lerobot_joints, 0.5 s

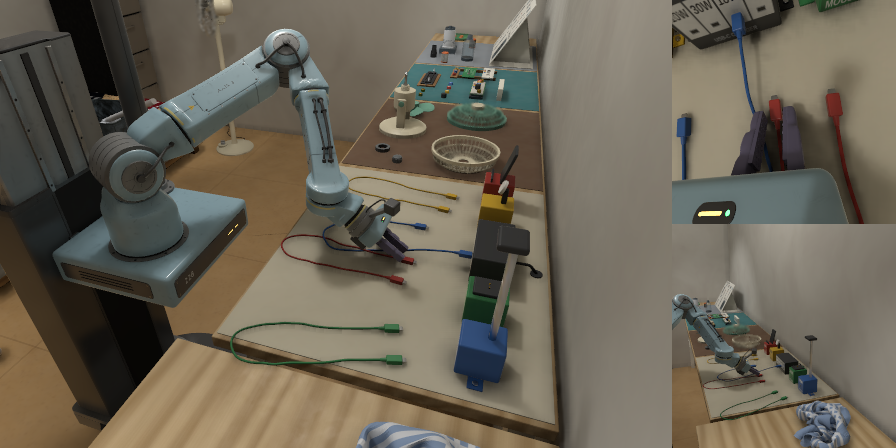R joints -61 67 -59 128 -5 -53 -96, 591 106 27, 80 -3 -60, -4 -100 0, 20. Torso joints 468. Base. Camera 718 -631 608, -28 78 -56, 95 32 -2
{"j1.pos": -60.6, "j2.pos": 66.6, "j3.pos": -58.9, "j4.pos": 127.8, "j5.pos": -4.7, "j6.pos": -52.6, "j7.pos": -96.4, "grip.pos": 27, "t1.pos": 468.4, "forward.pos": 0.0, "left.pos": 0.0, "turn_left.pos": 0.0}

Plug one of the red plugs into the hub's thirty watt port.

{"j1.pos": -59.3, "j2.pos": 68.3, "j3.pos": -58.0, "j4.pos": 125.7, "j5.pos": -4.0, "j6.pos": -52.6, "j7.pos": -96.0, "grip.pos": 27, "t1.pos": 468.5, "forward.pos": 0.1, "left.pos": -0.2, "turn_left.pos": 0.0}
